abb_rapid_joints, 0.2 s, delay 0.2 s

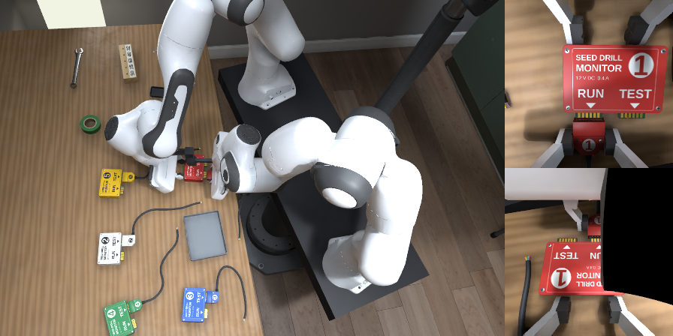R joints 13 27 11 124 27 62 28, 449 -105 18, -59 26 -77, 40 91 0, 40. L joints 44 20 5 139 -55 10 78, 357 -49 17, 25 -11 -96, -40 -92 0, 31. Camera 624 466 1254, -28 -36 -89, -91 39 14
T_ROB_R: MoveAbsJ [13.1,27.0,10.6,123.6,27.1,61.6,27.7], vmax, fine, tool0;
T_ROB_R: g_MoveTo 40.0;
T_ROB_L: MoveAbsJ [44.3,20.2,4.5,139.3,-54.9,9.9,78.3], vmax, fine, tool0;
T_ROB_L: g_MoveTo 31.1;

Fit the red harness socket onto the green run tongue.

T_ROB_R: MoveAbsJ [13.3,26.8,10.9,124.6,27.6,60.8,27.6], vmax, fine, tool0;
T_ROB_L: MoveAbsJ [43.1,21.1,5.3,137.8,-53.4,10.4,76.1], vmax, fine, tool0;
T_ROB_L: g_MoveTo 0.4;
